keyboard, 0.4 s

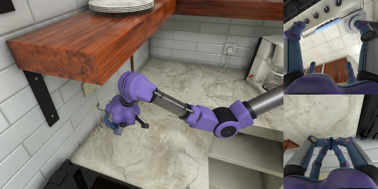R -125 583 557, -34 92 19, -94 -31 -16, 9, tips 0 -15 176, 14 4 175, 3 14 175, -12 -5 174. L 218 427 -133, 0 100 0, -1 0 100, 195, tips 0 110 179, 110 0 179, 0 -110 179, -110 0 179. Camera 726, -1 60 80, 100 2 0

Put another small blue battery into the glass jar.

R> a32 r34 w70 i8 q7 j9 x9 thumb 1 1 0 index 0 -3 -1 middle -1 0 0 ring 0 3 0
